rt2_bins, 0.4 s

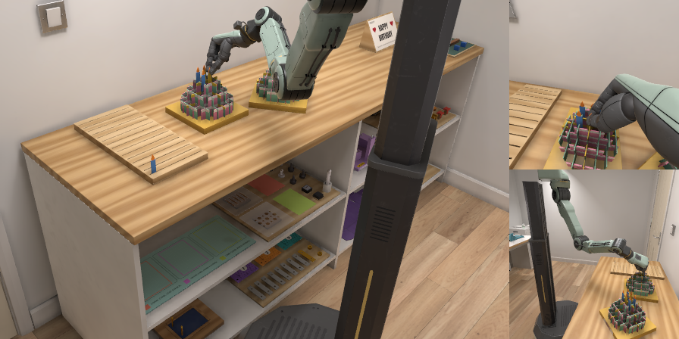R 580 -436 180, 29 42 -86, 86 -51 4, 0, tips 19 47 149, 22 64 151, 8 53 80, -13 50 72. Base. Camera -168 1098 914, 29 -78 -56, -93 -37 4

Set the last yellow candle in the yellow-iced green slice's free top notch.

0 128 128 128 128 128 128 254 128 125 129 128 132 129 128 128 128 128 128 128 128 128 128
